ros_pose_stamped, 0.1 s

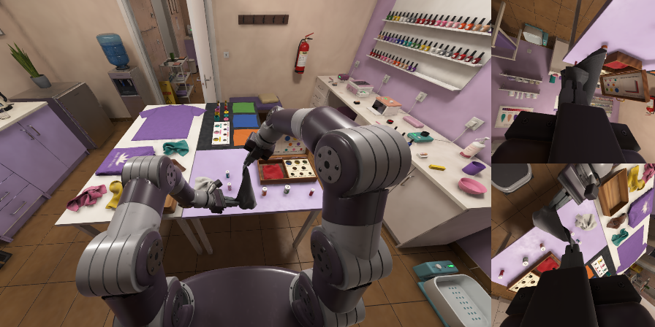R 478 -43 1254, 19 39 -90, 29 86 43, 2. L 430 17 1040, 21 -79 -57, 96 27 -1, 6. Base. Camera 24 -5 1700, 70 -4 -71, -6 -100 0
right_pose: {position: {x: 0.4784, y: -0.0431, z: 1.2540}, orientation: {x: 0.166, y: 0.961, z: 0.211, w: 0.062}}
right_gripper: {position: 0.0018}
left_pose: {position: {x: 0.4299, y: 0.0166, z: 1.0396}, orientation: {x: 0.535, y: 0.707, z: -0.283, w: 0.365}}
left_gripper: {position: 0.0064}
base: {forward: 0.0000, left: 0.0000, turn_left: 0.000}

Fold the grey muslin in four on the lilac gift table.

right_pose: {position: {x: 0.4783, y: -0.0429, z: 1.2541}, orientation: {x: 0.166, y: 0.961, z: 0.211, w: 0.062}}
right_gripper: {position: 0.0000}
left_pose: {position: {x: 0.4297, y: 0.0164, z: 1.0394}, orientation: {x: 0.536, y: 0.707, z: -0.282, w: 0.366}}
left_gripper: {position: 0.0082}
